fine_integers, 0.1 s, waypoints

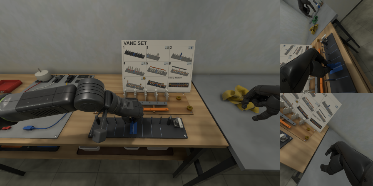R 399 -383 973, 0 -1 -100, 100 -1 0, 21, tips 15 21 124, 15 72 125, 6 43 74, -10 40 66, -21 39 59. L 421 25 883, 23 1 -97, -17 98 -3, 0, tips 15 -37 124, 17 -50 125, 7 -45 63, -10 -43 56, -22 -42 51. Base. Head 0 32. Camera 169 -2 1265, 74 0 -67, 0 -100 0
39945,-38318,97278,22322,22048,-49,2148,1510,2117,12446,1488,7213,12542,623,4316,7362,-1011,4017,6607,-2116,3926,5935,42142,2477,88328,-2578,28998,-141,0,1518,-3694,12439,1710,-4965,12499,669,-4475,6278,-1028,-4303,5604,-2197,-4184,5099,0,0,0,-4,5595

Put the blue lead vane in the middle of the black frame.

39882,-38342,97256,22319,22051,-51,2191,1526,2076,12446,1478,7174,12538,613,4333,7392,-1017,4022,6626,-2103,3876,5925,42114,2478,86925,-2584,29093,-112,86,1718,-4694,12139,1710,-4565,12399,671,-4477,6269,-1062,-4256,5556,-2142,-4119,5100,25,-49,2,-27,5561
